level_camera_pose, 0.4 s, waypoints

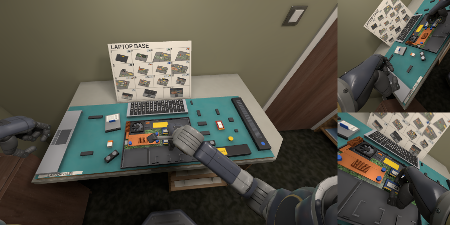R 4 561 319, -14 99 0, -6 -1 100, 15, tips 17 26 106, 18 67 107, 7 45 62, -10 43 56, -22 41 51. L -383 388 207, 0 100 0, -34 0 -94, 7, tips 18 -31 106, 18 -63 108, 6 -44 74, -10 -40 66, -21 -39 60. Base. Camera 1431, 0 76 65, 100 0 0
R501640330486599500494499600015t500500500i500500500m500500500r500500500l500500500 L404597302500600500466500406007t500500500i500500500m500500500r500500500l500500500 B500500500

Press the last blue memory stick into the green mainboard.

R501642330487599497494503600000t500503499i500497499 L404597302500600500466500406008t500501500
